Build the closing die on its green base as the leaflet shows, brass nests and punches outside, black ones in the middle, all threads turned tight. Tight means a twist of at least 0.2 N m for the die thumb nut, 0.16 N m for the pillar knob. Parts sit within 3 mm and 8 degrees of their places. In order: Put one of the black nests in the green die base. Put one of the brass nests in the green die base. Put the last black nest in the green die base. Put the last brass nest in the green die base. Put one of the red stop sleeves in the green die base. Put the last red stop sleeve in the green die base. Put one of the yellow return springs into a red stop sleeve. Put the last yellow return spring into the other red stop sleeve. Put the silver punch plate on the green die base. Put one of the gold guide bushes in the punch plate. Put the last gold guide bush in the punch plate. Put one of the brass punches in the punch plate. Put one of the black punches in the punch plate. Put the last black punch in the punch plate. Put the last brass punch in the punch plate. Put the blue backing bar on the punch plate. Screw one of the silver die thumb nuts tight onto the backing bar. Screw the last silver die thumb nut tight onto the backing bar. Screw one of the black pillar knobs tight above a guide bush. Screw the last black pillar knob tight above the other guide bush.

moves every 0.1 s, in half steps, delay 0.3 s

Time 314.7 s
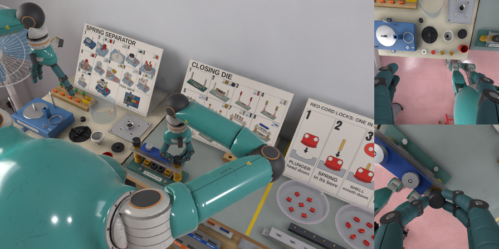C544 R496713429500600500599500512019t500480645i512516646m488517646e551657380 L395664465501600501587500452126t500575645i512426647m488426647e324623448

R500498500501620499500
R500498500500618500500
R500498500501618501500
R500498500500618500500
R500498500500620500500
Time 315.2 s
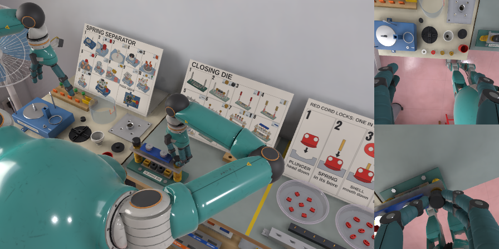C544 R496713429500600500555500417019t500480645i512516646m488517646e551658380 L395664465501600501587500452126t500575645i512426647m488426647e324623448

R500498500500620500500
R500498500500618500500
R499498501500618500500
R499498501500620500500
R500498500500620500500
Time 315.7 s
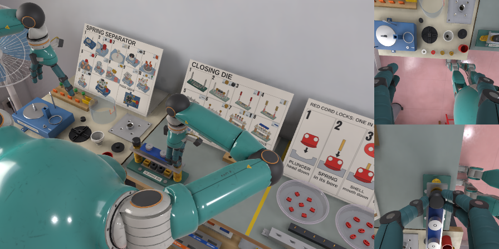C544 R496713429500600500450500413019t500480645i512516646m488517646e551661379 L395664465501600501587500452126t500575645i512426647m488426647e324623448

R499498501500616500500
R499498501500592500500
R499498501500564500500t500522491i500482493m500483493
R499498501500534500500t500508497i500494498m500494498
Rt500499500i500501500m500501500
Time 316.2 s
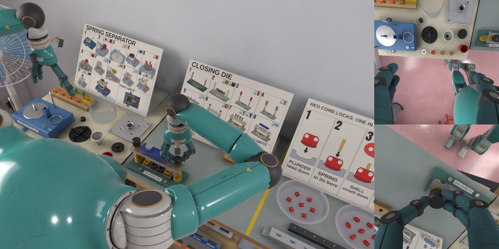C544 R496713429500600500400499505019t500480645i512516646m488516646e551663379 L395664465501600501587500452126t500575645i512426647m488426647e324623448

R500496500t500498500i500502500m500502500
R500494500500496500500t500498500i500503500m500503500
R500494500500478500500t500497500i500504500m500504500
R500498500499454499500t500496500i500507500m500506500
R500502500499422499500
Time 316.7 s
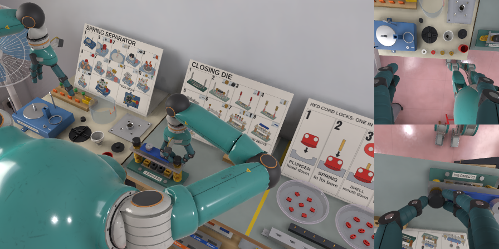C544 R496713429499600500406499534024t500477646i512518647m488518646e550664379 L395664465501600501588500452126t500575645i512426647m488426647e324623448

R500502500500394500500t500499500i500504500
R501500499500384500500t500501500
R500498500500382500500
R500500500500380500500
R500500500500380500500
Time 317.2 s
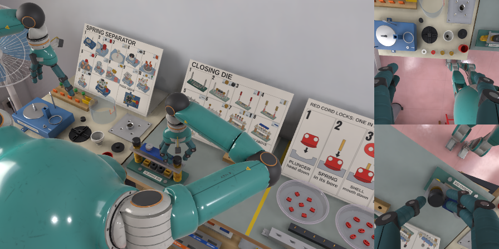C544 R496712429500600500400500491034t500473646i512525647m488524646e551663380 L395664465500600501588500452126t500575645i512426647m488426647e324623448

R500500500500382500500e503486500
R500500500500380500500
R500500500500382500500
R500498500500380500500
R500500500500380500500
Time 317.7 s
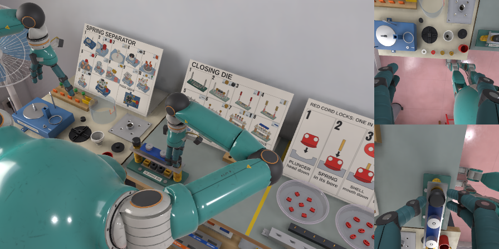C544 R496712429500600500464500407034t500474646i512525647m488525646e551660380 L395664465500600501587500452126t500575645i512426647m488426647e324623448

R500500500500380500500
R500500500500382500500
R500500500500382500500
R500500500500380500500
R500498500500380500500
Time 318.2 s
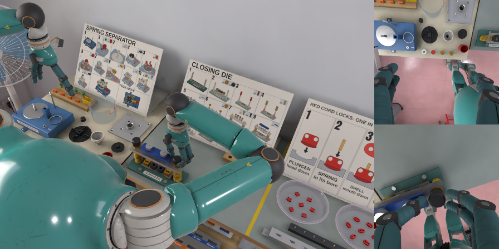C544 R496712429500600500567500426034t500474646i512525647m488525646e551658380 L395664465501600501587500452126t500575645i512426647m488426647e324623448

R500498500500380500500
R500500500500380500500
R500502500500380500500
R500500500500382500500e500488500
R500500500500380500500
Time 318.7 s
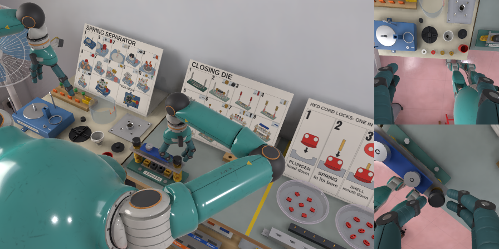C544 R496712429500600500593500537034t500474646i512525647m488525646e551657380 L395664465501600501587500452126t500575645i512426647m488426647e324623448

R500500500500380500500
R501502499499382499500
R500500500500386500500t500504500i500495500m500496500
R500500500500408500500t500505500m500495500
R500502500500436500500t500505500i500494500
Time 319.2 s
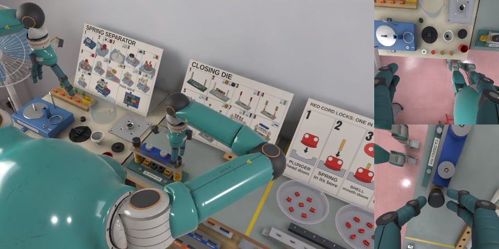C544 R496712429500600500507500600034t500474646i512525647m488525646e552655380 L395664465500600501588500452126t500575645i512426647m488426647e324623448

R500502500500466500500t500500499i500494500m500495500
Rt500499500i500494500m500495500
Ri500494500m500495500
Rt500505499i500496499m500497499
R501500499500504500500t500517494i500489495m500490496
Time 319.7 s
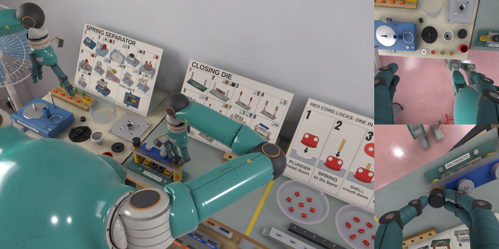C544 R496713429500600500439500579025t500477646i512519647m488520646e552655379 L395664465501600501587500452126t500575645i512426647m488426647e324623448

R501500499500522500500t500527488i500482491m500482492
R501500501500546500500t500529486i500479490m500479491
R501498501500580500500i500478490m500478490
R501498501500606500500
R501498501500616500500
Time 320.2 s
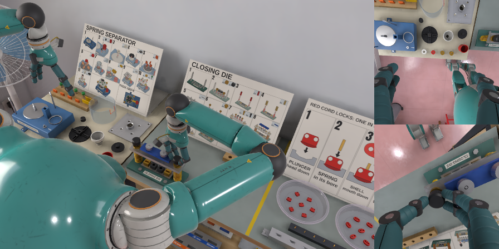C544 R496713429500600500444500583020t500479645i512516646m488517646e552655379 L395664465501600501587500452126t500575645i512426647m488426647e324623448

R500498500500620500500m500478491
R500498500500620500500
R500500500500620500500
R500500500500620500500e500498500
R500498500500620500500
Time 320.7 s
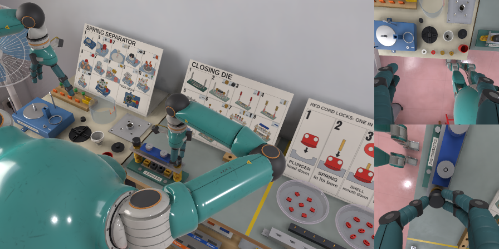C544 R496713429500600500533500594020t500480645i512516646m488517646e551656380 L395664465501600501587500452126t500575645i512426647m488426647e324623448

R500498500500618500500
R500500500500620500500
R500500500501620499500
R500498500501620499500
R500498500500620500500
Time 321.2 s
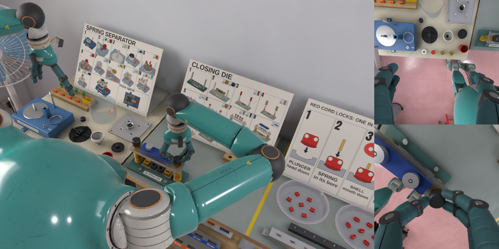C544 R496713429500600500599500513020t500480645i512516646m488517646e551657380 L395664465501600501588500452126t500575645i512426647m488426647e324623448

R499500499500618500500
R499500499500618500500
R499498499500620500500
R499498499500620500500
R499500499500618500500
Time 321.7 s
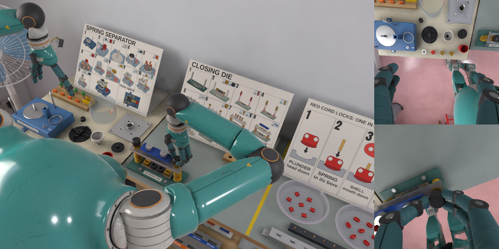C544 R496713429500600500556500417020t500480644i512516646m488517646e551659379 L395664465500600501587500452126t500575645i512426647m488426647e324623448

R499500501500620500500
R499498501500620500500
R499498501500620500500
R499498501500618500500
R499498501500618500500
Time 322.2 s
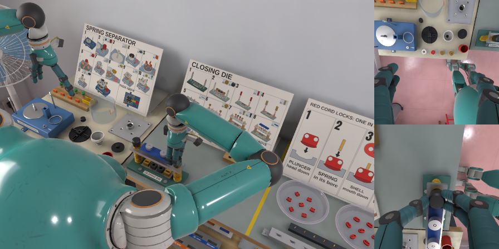C544 R496713429500600500450500413020t500480645i512516646m488517646e551661379 L395664465501600501587500452126t500575645i512426647m488426647e324623448

R499498501501614499500
R499498501501594499500
R499498501500566500500t500521491i500483493m500483493
R499498501500534500500t500507498i500494498m500494498
Rt500499500i500501500m500501500
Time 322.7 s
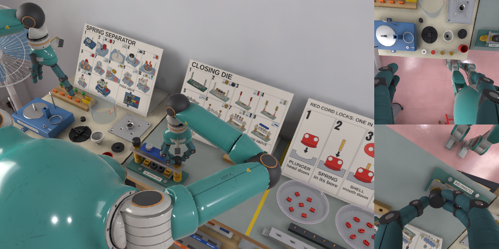C544 R496713429500600500400500504020t500480645i512516646m488517646e550664379 L395664465501600501587500452126t500575645i512426647m488426647e324623448

Rt500498500i500502500m500502500
R501496501500496500500t500498500i500503500m500503500
R501496501500478500500t500497500i500504500m500504500
R500498500500454500500
R500500500500422500500t500499500i500503500m500503500e504486498
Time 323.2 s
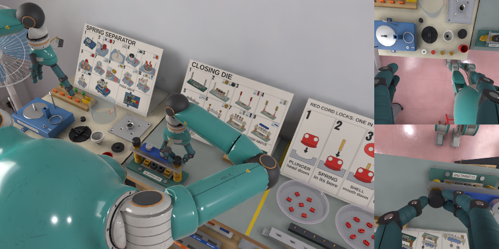C544 R496713429500600500406500534024t500477645i512517647m488518646e550665379 L395664465501600501588500452126t500575645i512426647m488426647e324623448

R501500499500396500500t500501500i500504500m500503500
R501500499500384500500t500501500i500504500
R500500500500380500500t500500501m500502500
R500500500499382499500t500499500
R500500500499380499500
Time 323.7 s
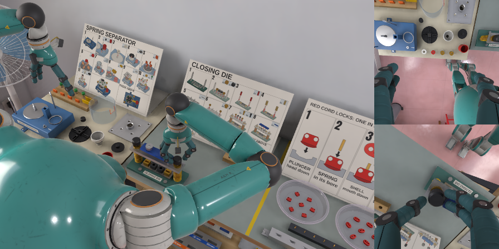C544 R496712429500600501402500480031t500474645i512522647m488523646e551662379 L395664465501600501588500452126t500575645i512426647m488426647e324623448

R500500500500380500500
R500500500500380500500
R500500500500382500500
R500500500500382500500
R500500500500380500500
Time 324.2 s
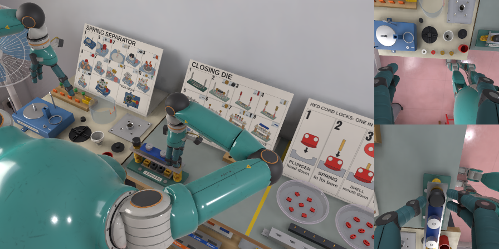C544 R496712429500600500474500403034t500474645i512525647m488525646e551660379 L395664465501600501587500452126t500575645i512426647m488426647e324623448

R500500500500380500500
R500500500500382500500
R500500500500382500500
R500500500500382500500
R500500500500380500500
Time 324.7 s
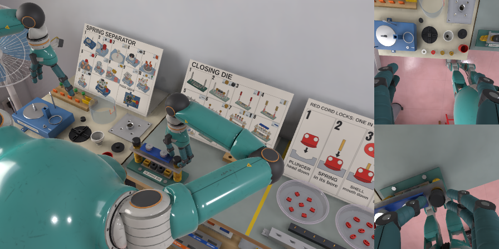C544 R496712429500600500575500434034t500474645i512525647m488525646e551659379 L395664465501600501587500452126t500575645i512426647m488426647e324623448

R500498500500380500500
R500498500500382500500
R500500500500382500500
R500500500500380500500
R500500500500380500500e500488503
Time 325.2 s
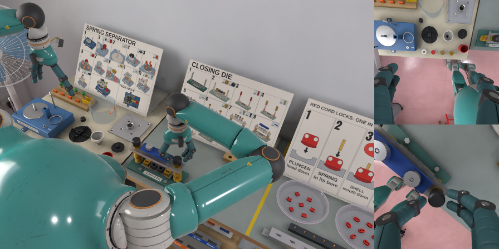C544 R496712429500600500596500527034t500474645i512525647m488525646e551657379 L395664465501600501587500452126t500575645i512426647m488426647e324623448

R500500500500380500500
R500502500500382500500
R500500500500386500500t500504500i500496500m500496500
R500502500500408500500i500495500m500495500
R500502500500436500500t500504500i500495500
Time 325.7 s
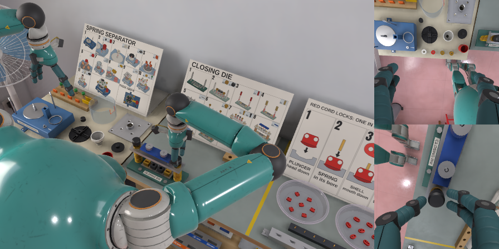C544 R496712429499600500507500600034t500474645i512525647m488525646e552655380 L395664465500600501587500452126t500575645i512426647m488426647e324623448

R500502500500466500500t500499500i500495500m500495500
Rt500499500i500495500m500495500
R501500501i500495500m500495500
Ri500495500m500501500
R501500499500506500500t500507498i500495498m500495498
